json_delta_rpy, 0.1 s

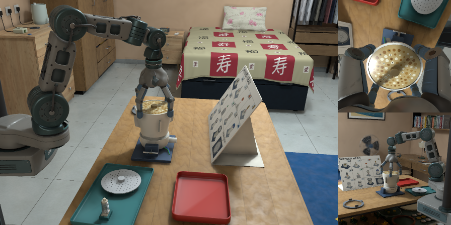R 546 97 180, 1 0 -100, -75 66 0, 133, tips 0 -76 158, 76 0 158, 0 76 158, -76 0 158. Base. Camera 554 -1037 675, 4 91 -41, 100 -4 1

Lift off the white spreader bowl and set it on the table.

{"arm": {"position": {"x": -0.1, "y": -0.2, "z": 6.3}, "grip": 0.74}}
